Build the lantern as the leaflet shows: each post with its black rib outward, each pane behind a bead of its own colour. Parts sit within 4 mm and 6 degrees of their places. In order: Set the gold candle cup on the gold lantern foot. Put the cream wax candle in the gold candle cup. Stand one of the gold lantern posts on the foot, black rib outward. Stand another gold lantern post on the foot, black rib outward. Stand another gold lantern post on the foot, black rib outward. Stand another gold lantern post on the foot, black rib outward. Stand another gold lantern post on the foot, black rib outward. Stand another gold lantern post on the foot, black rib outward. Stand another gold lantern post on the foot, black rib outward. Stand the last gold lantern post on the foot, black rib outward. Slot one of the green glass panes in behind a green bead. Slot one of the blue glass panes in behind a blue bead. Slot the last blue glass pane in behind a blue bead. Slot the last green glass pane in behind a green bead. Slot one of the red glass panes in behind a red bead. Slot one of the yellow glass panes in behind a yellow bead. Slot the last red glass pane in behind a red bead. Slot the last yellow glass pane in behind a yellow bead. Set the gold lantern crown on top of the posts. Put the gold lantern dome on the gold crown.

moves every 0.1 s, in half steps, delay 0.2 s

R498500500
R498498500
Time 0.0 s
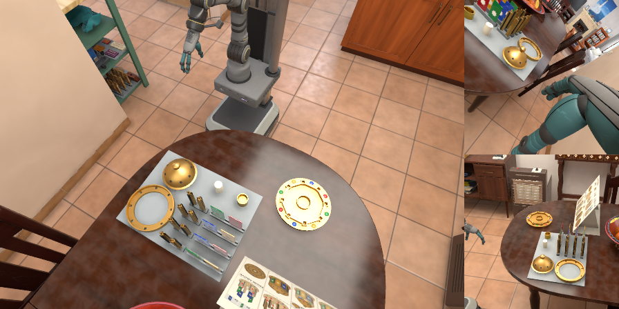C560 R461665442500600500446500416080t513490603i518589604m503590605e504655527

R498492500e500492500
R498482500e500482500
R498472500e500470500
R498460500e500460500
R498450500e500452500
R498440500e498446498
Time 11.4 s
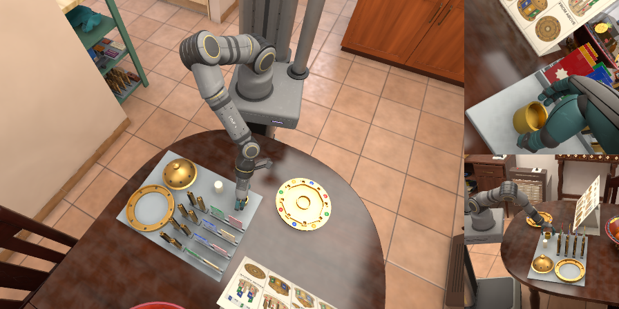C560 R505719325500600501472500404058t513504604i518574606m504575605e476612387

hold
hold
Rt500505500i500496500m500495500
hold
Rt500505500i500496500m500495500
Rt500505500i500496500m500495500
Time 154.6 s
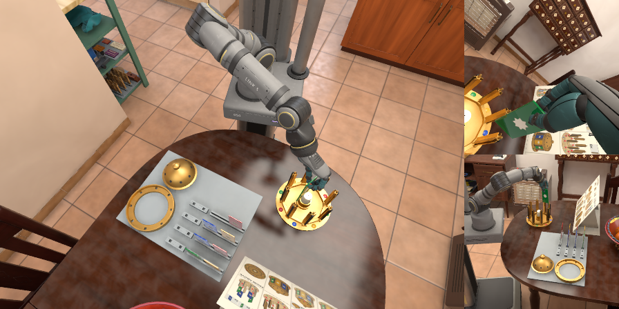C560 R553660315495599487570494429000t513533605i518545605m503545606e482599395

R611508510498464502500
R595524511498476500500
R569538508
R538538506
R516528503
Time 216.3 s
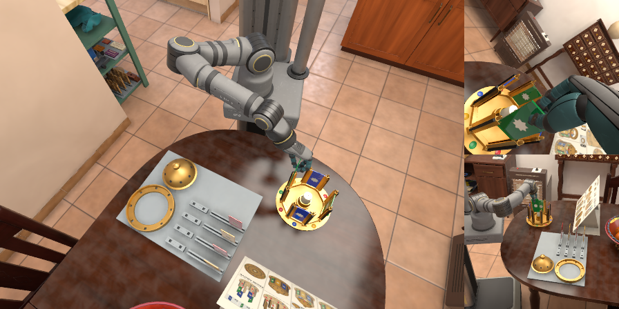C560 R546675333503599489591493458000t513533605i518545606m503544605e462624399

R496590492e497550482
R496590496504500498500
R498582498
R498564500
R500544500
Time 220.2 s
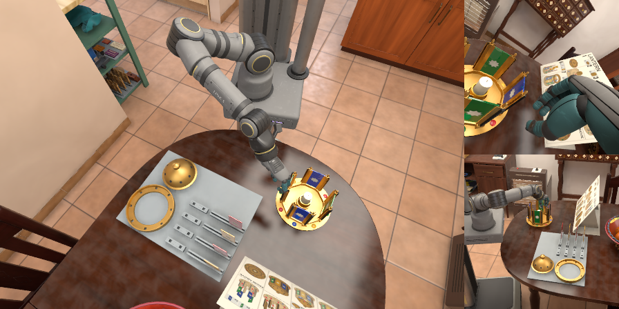C560 R530678322504600494552493415018t512524604i518554606m503554605e465612404

R454516469500552500500
R454516469498552500500
R454516469498552500500
R452516469498552500500
R452516469500552500500
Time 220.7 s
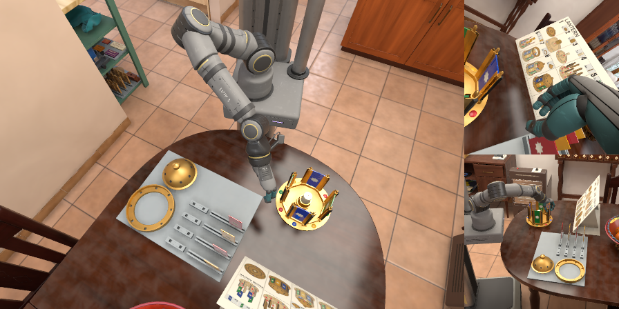C560 R522682316502600494520493402018t512524604i518554606m503554605e471604403

R454516469500552500500
R454516469500552500500
R454516469500554500500
R454516469500554500500e510518463
R450518467500552502500e510522461
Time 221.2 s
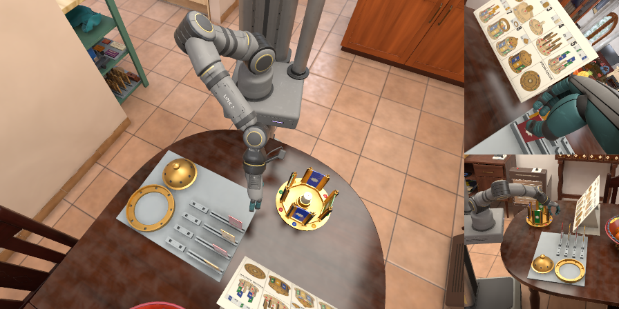C560 R513685310500600493486493401018t512524604i518554606m503554605e474605398

R444520463500548502500
R444526463500540502500
R448532465
R462530474500514500500
R477520485
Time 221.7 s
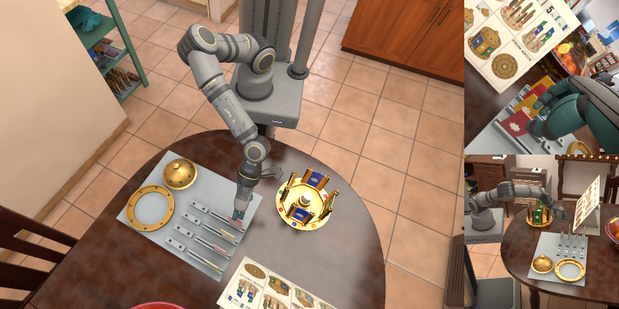C560 R502690303497600494454494412018t512524604i518554606m503554605e475610390

hold
hold
hold
R498508500498500500500t500502500i500498500m500498500
R496520500t501507499i500495499m500497499
R496536500t500502500i500498500m500498500
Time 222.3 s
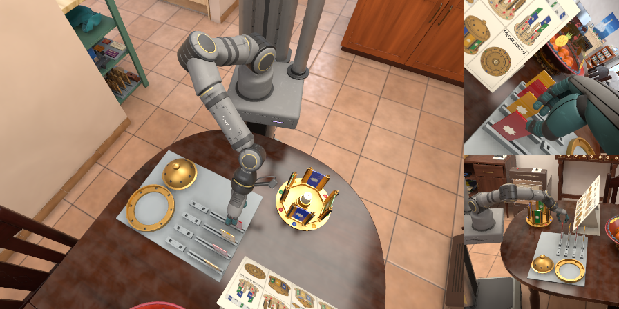C560 R499692301497600494451494413018t512524604i518554606m503554605e475612388

R496546500t501507498i499494498m500497499
R498548500t500498500i500501500m500500501
R498544500m500501500
R500530500
hold
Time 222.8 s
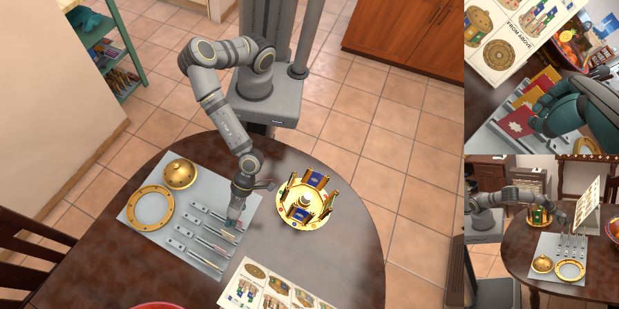C560 R498700301497600494451493413011t513528604i518551605m503552605e475616386

Rt500500501
hold
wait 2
Rt500503500i500498500m500498500
Rt500506500i500496500m500495500
Ri500496500
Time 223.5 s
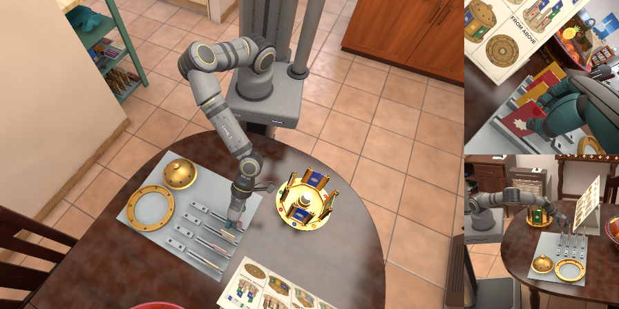C560 R498703301497600494451493413012t513527605i518552605m503552605e474617385

Rt500506500i500496500m500495500
Rt500505500i500496500m500495500
Rt500505500i500495500m500495500
Rt500501499i500495500m501500500
Rt500506498i500498499m500499499
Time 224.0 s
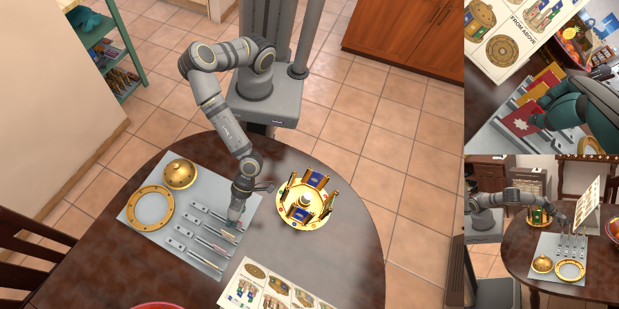C560 R498702301497600494451493413000t513533605i518546606m503546606e474617385

Rt501510496i499497498m500498498
hold
Ri499496498m500497499
R498486500t500508498
R498472500i500495498e499490510
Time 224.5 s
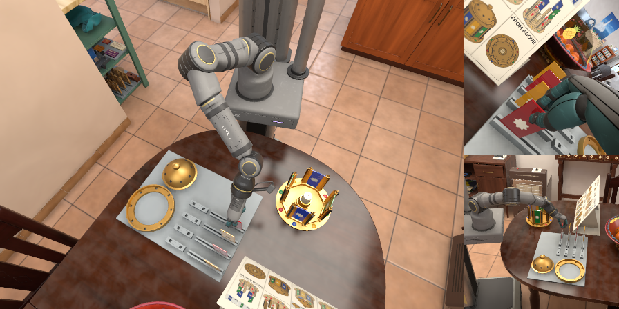C560 R498703301497600494451493413000t513535604i517546605m503547605e474617385

R500450500e499478516
R500432500e501468522
R506408502e508452530
R514388507e514442535
R535378514500506500500e524438533
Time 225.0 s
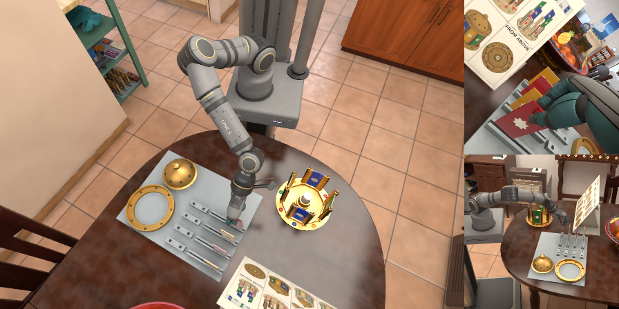C560 R498695301497600494451493413000t513535605i518546605m503546606e474614387

R557376523498514498500e534438526
R584390531498526496500e547444511
R602406540498534494500e558450499
R619424547496540494500e567458484
R627440551496544494500e575468474
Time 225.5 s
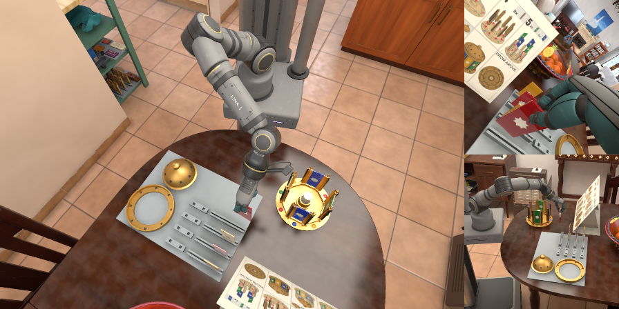C560 R510671305498600492442492419000t513535605i518546605m503546606e481601393

R633452552494546494500e580478463
R637462552494546492500e586486457
R639466554494546494500e591494453
R639468554494546494500e597502452
R639468554494546494500e604510454
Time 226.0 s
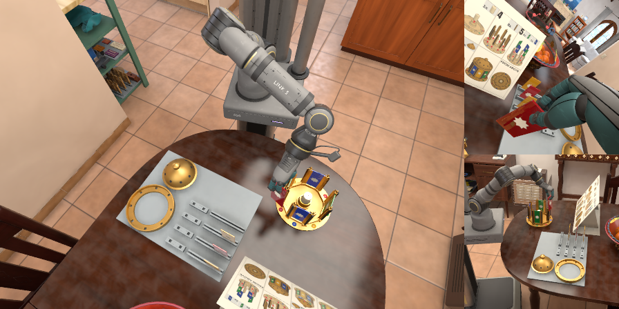C560 R535662315499599489421493439000t513535605i518546605m503546606e496596386

R637470554494544494500e614508463
R637474554492542496500e627504479
R635482554494538496500e636502492
R625506549494530498500e628506501
R607530542496520498500e610512504
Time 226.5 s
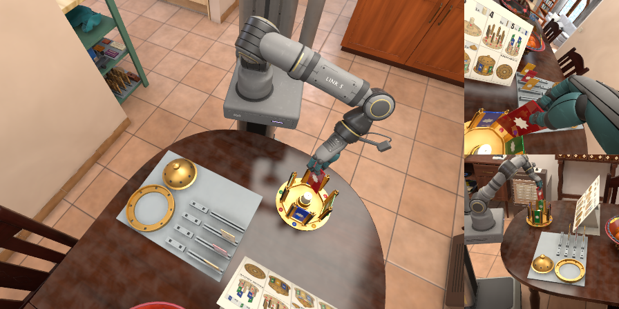C560 R562656325498599484406493465000t513535605i518546605m503546606e518597380

R574548530e580512505
R543552518e552510507
R519538509
R504522504
hold
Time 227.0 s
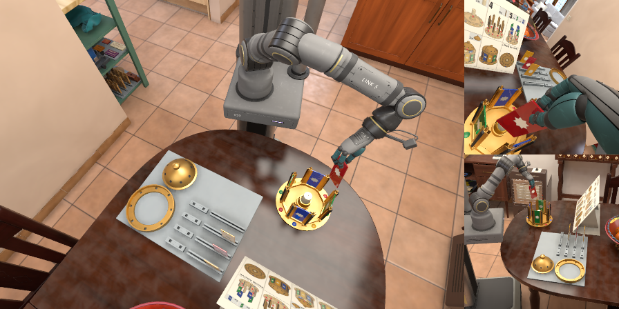C560 R577664331497598483404493474000t513535605i518546605m503546606e534599381

R498502500
hold
hold
R498502498502498498500
R498508498502496498500t501508497m501496498
R498512498504494496500
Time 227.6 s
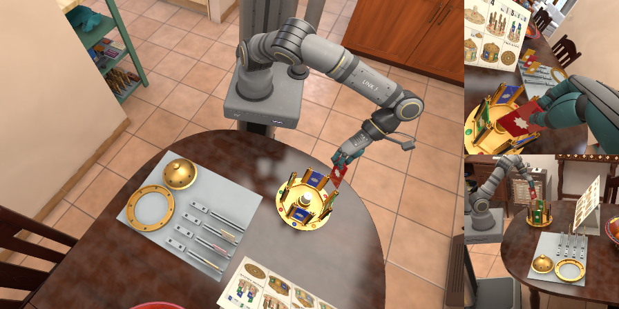C560 R577665331497598483404493474000t513535605i518546605m503546606e535599381

R498514498504494496500
R498512498504494496500
R496512498504494496500
hold
hold
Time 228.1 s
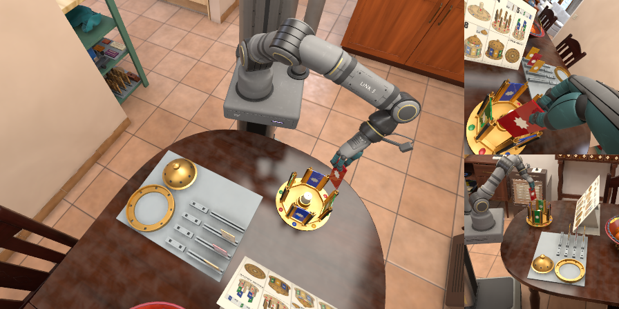C560 R577668330500599485405496470000t513535605i518546605m504546605e534599380

R498500500
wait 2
R498504500
R498508500
R498510502
R496508504
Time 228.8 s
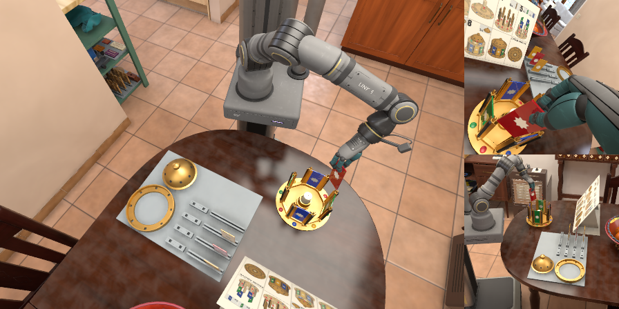C560 R577669330501599486405497469000t513535605i518546605m504546605e533599380

R496504506
R494502506
R496504504
R496506502
R498510500
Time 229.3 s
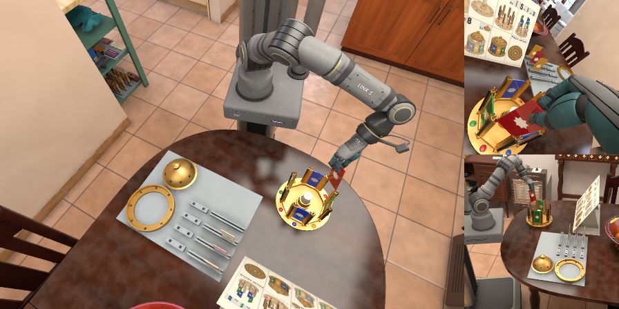C560 R577670331501599486405497469000t513535605i518546605m504546605e533599380

R498512498
R498510498
hold
R498502500
hold
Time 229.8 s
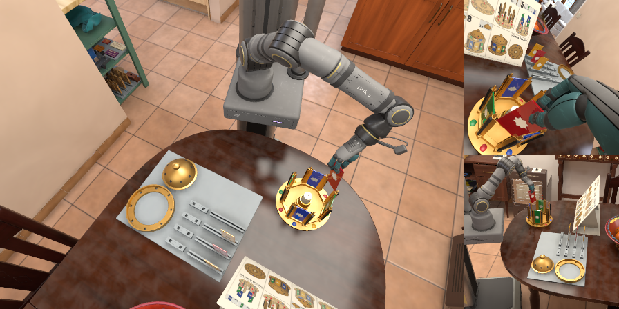C560 R577672331501599486405497469000t513535605i518546605m504546605e533600380

hold
hold
hold
R496498500
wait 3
R501510490510500503500
R507522480520498507500
R508544473525498509500
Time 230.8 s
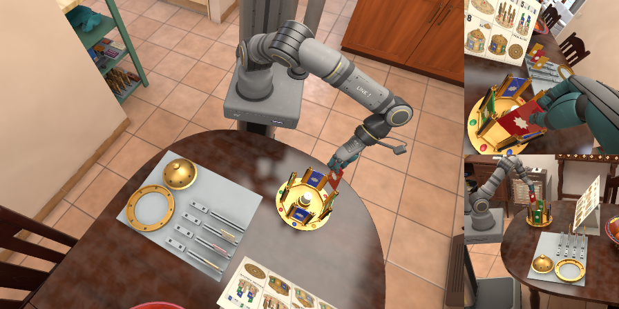C560 R577673331501599486405497469000t513535605i518546605m504546605e534600379

R507564476523500509500
R503580484516500505500
R499590490510500503500
R498590496e513550475
R498582498
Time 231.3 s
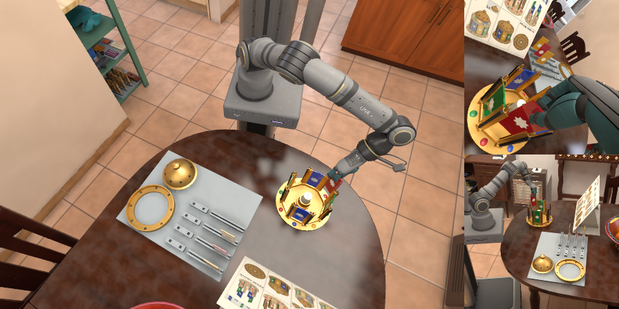C560 R578685327496600500405497468000t513535605i518546605m504546605e539611373

R498562500
R498544500
R498524500
Rt502508498i500496499
hold
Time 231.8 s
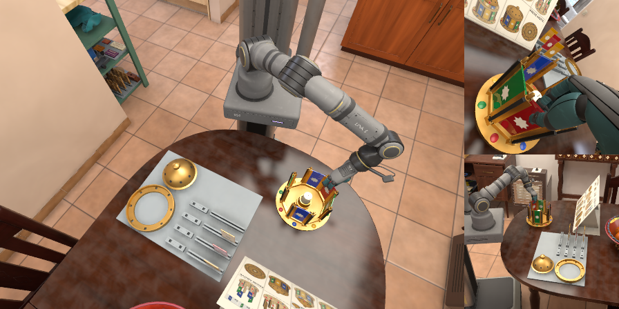C560 R578697327496600501405496468000t513535605i518546605m504546605e541618370

hold
hold
Rt501506498i499497499m500497499
Rt500502500i500499500m500499500
Rt500499500i500501500m500501500
Rt500499500i500501500m500501500
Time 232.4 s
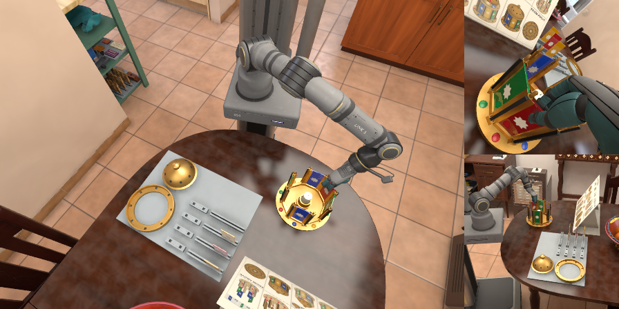C560 R578697327496600501405496468000t514535605i518547606m504546606e541618370

R498500500t500498500i500502500m500502500
Rt500498500i500503500m500503500
Rt500493500i500505500m500506500
Rt500491499i500507500m500508500
Rt499493499i500504500m500505500
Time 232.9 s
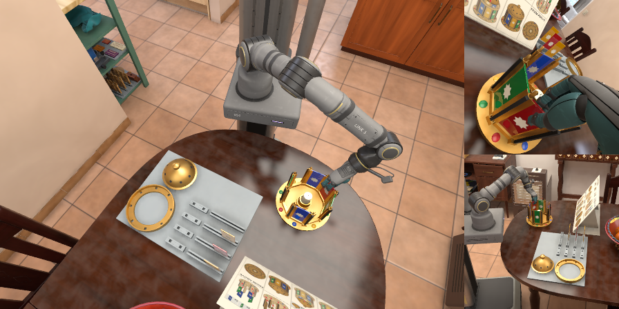C560 R578698327496600501405496468007t514531606i518550606m504550606e541618370

hold
hold
hold
R498496500
R498476500
R498452500
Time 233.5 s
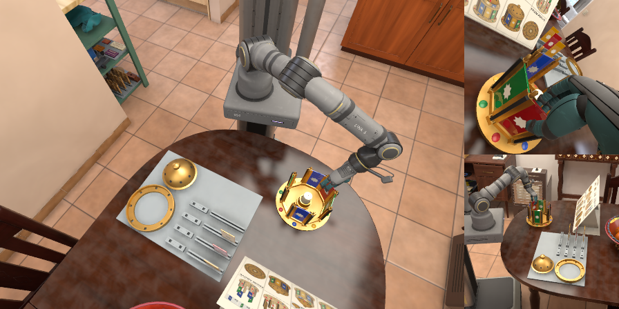C560 R578697327496600501405496468018t513524605i518554606m504555606e541618370

R498418500
R496394498
R482376493502498498500e467444522
R463374484504494494500
R428400470505486488500
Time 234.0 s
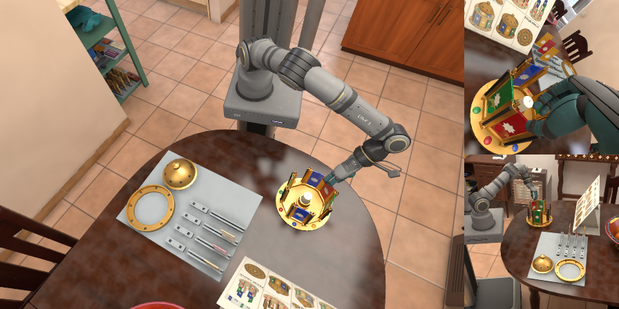C560 R578683327496600501405497468018t513524605i518554606m504555606e539610373

R395436456507476482500
R373476447509470479500
R362502442509466479500e385460527
R360518440509464481500
R360524440507462486500
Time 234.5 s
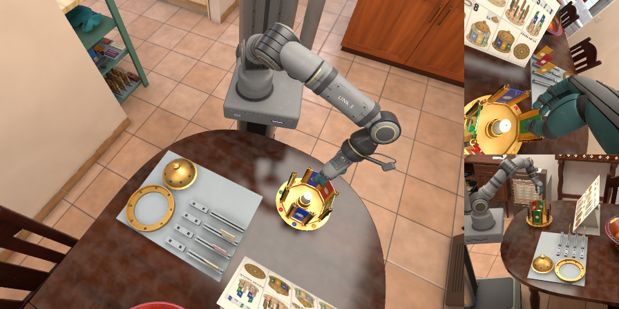C560 R560671319507600506411509454018t513524605i518554606m504555606e521599378

R360526440504462492500
R360526442500462496500
R360528442496462502500e429504516
R362528442490462507500e435508514
R363528444487462511500e439510514
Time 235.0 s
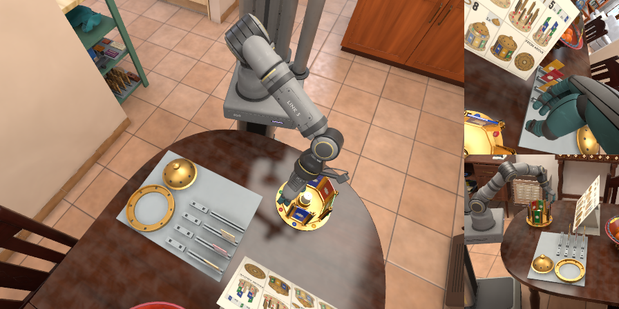C560 R534676308510599511426515434018t513524605i518554606m504555606e504597382

R365528444481464513500
R365528446477464513500
R367530446475466513500
R377540451479472511500
R395552458484482509500
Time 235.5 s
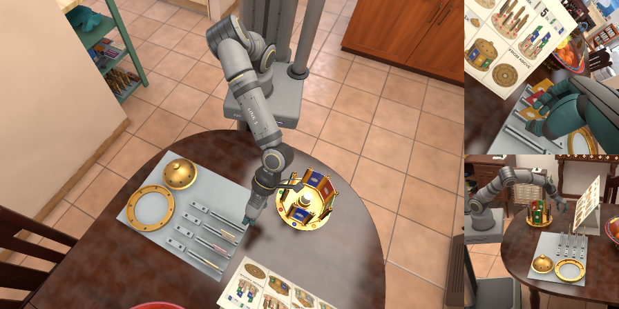C560 R507682296501600501444501417018t513524605i518554606m504555606e494599385

R426558470
R455558481e479538479
R479542491
hold
R496508498
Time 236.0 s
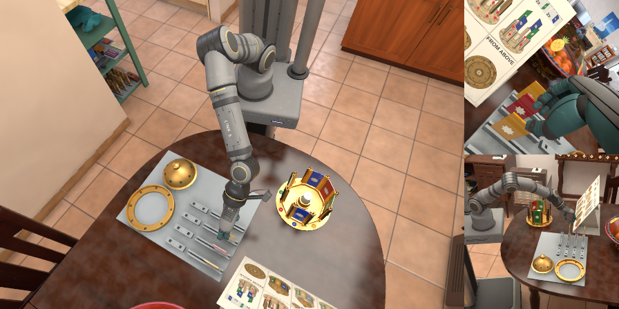C560 R493692290497600495451494413018t513524605i518554606m504555606e488605382

hold
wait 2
R500500500500498500500
Re476516503
Re454534507
Re434554510
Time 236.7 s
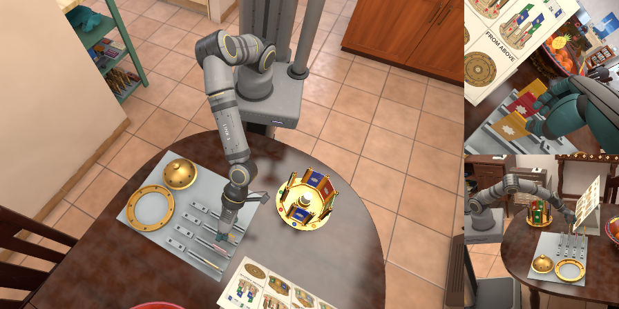C560 R492693290497600494451493413018t513524605i518554606m504555606e487606382

Re429566512
R498498500e431578512
Re435588512
Re441594513
Re451598511
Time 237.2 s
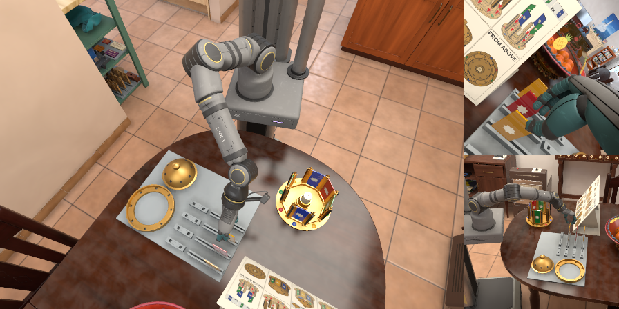C560 R493693290497600495452494413018t513524605i518554606m504555606e475619384

R496498500e466576508
Re482546505
hold
hold
hold
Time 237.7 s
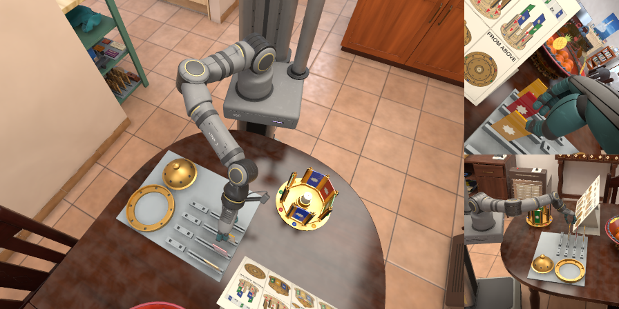C560 R492693290497600494452494413018t513524605i518554606m504555606e468632385

R502508500t500502500i499498500m500498500
R502518500t500504499i499496499m500498499
R502534500t501510498i499492498m500496499
R500544500498502500500t500501500i500499500m500499500
R500548502
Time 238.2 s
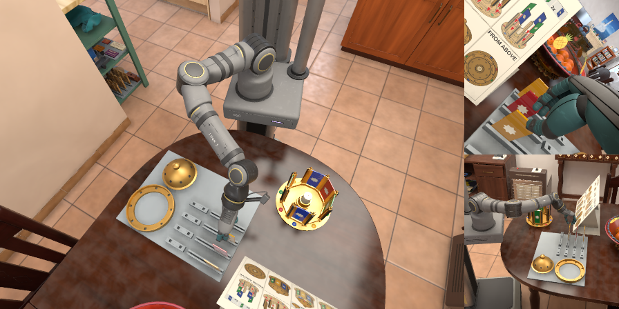C560 R493695290497600494452493413011t513528604i517550605m504553605e468633385

R500542502e502524492
R500530502500500500500e500520496
hold
hold
hold
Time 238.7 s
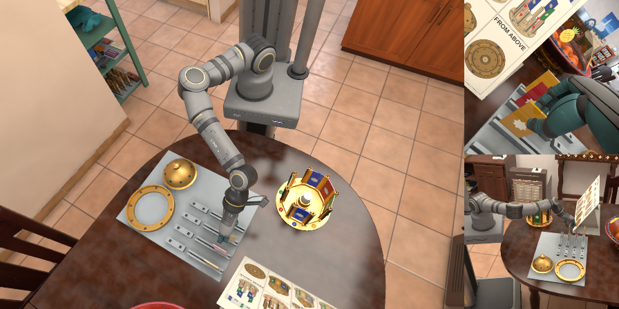C560 R493702290497600494451493413012t513527604i518552606m504552605e468636384

R500500500
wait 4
R500500500
hold
hold
Rt500504500i500494500m500495500
hold
Rt500504500i500493500m500494500
Rt500504500i500494499m500494499
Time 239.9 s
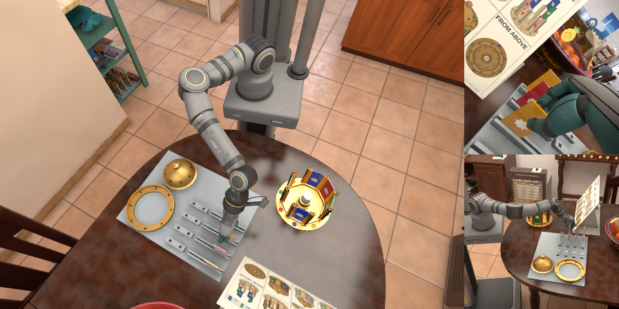C560 R493703290497600494451493413009t513528604i518549606m504550606e469637384

Rt500504500m500494499
Rt500501500m500499500
Rt500505498i500496498m500500499
Rt501507497i500495498m500500499
R500492500m500499499
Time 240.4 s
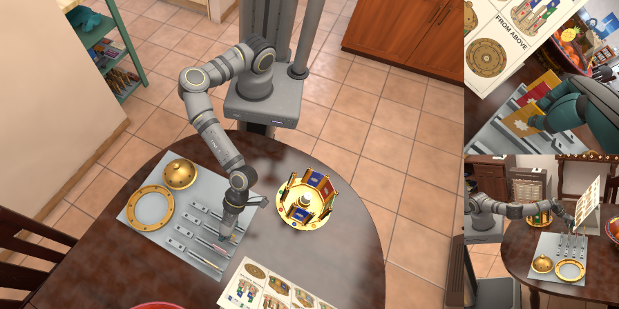C560 R493703290497600494451493413001t513531605i518544605m504545605e469637384

R500480500t501507498i499495499m500498500
R500462500m500497499
R502444500i499494498
R506422506
R515402513e499456514
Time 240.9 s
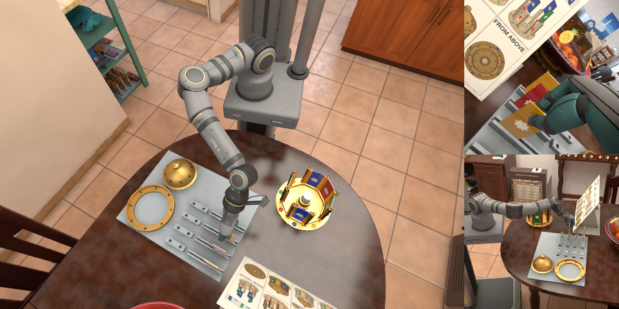C560 R493699290497600494451493413000t513532604i518543606m504544605e469634384

R531390524500496502500e497450520
R550386539502486504500e497446524
R569394552502476506500e498444528
R586406565504466506500e498448530
R598422574504460506500e498454530
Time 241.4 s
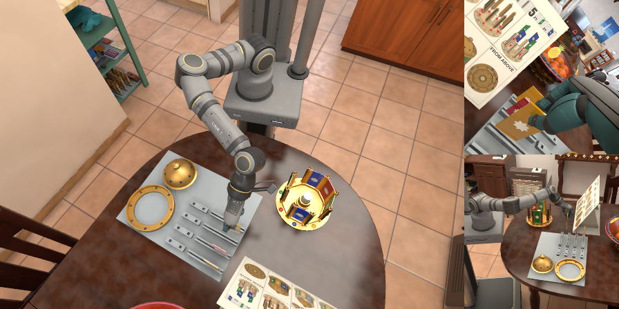C560 R499679295496600494456492411000t513532604i518543606m504544605e468625388

R605436580504458508500e499460526
R609448584504456508500e503464522
R613456588504456508500e505472516
R613460588502456508500e509476510
R615462588502456508500e512478501
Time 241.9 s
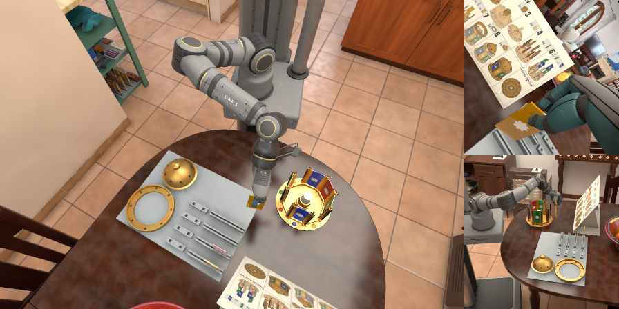C560 R519666310492600494482493402000t513532604i518543606m504544605e468617393

R615462588500454508500e516478497
R615462590500454508500e520478491
R615464590500456508500e525478485
R615470590500458508500e533478476
R609488584500466506500
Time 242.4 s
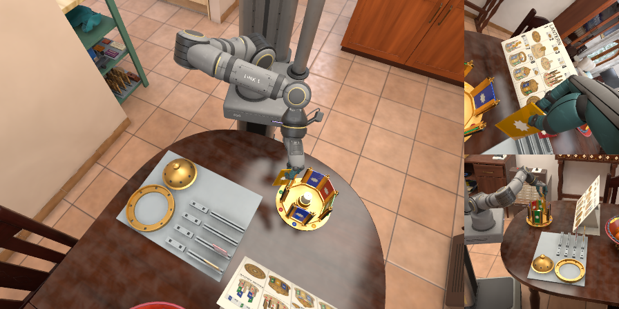C560 R539659325489599492509493401000t513532604i518543605m504544605e470613394

R596514575500476504500
R573536558
R546552537
R523546519
R508532508
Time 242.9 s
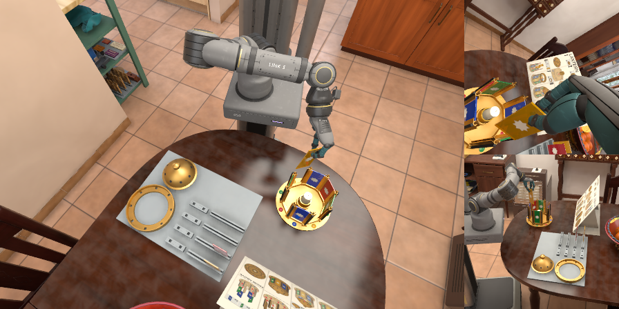C560 R559661340487599489528493404000t513532604i518543605m504544605e479608387

hold
hold
R498500500
hold
hold
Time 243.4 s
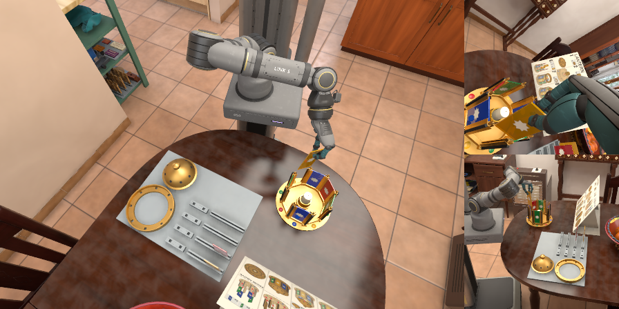C560 R560665341487599489528493404000t513532604i518543605m504544605e480608386

hold
R498504498
R498508498500502500500
R496512498500504500500
R496514498
R496514498498504498500
R496512498498504498500
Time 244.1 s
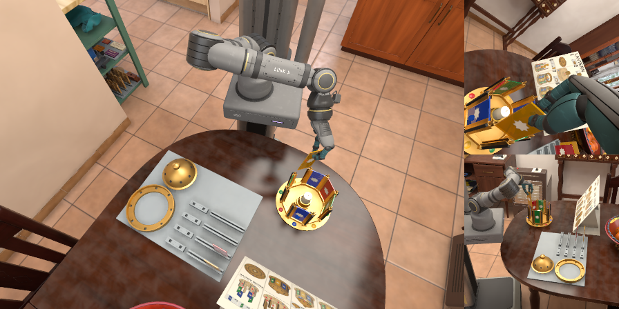C560 R560666341487599489527493404000t513532604i518543605m504544605e480608386

R496510498
hold
hold
hold
hold
